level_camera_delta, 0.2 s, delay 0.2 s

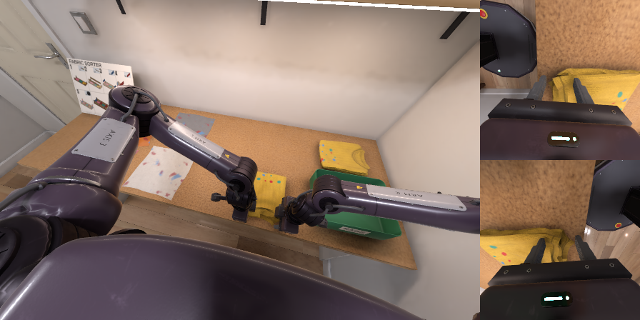R 147 630 182, -17 97 18, -23 14 -96, 60. L 17 630 212, 8 99 12, 22 -14 96, 54. Base. Camera 657, 0 81 59, 100 0 0

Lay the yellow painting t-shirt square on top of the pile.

R500504500500500500500 L501503500 B500500500
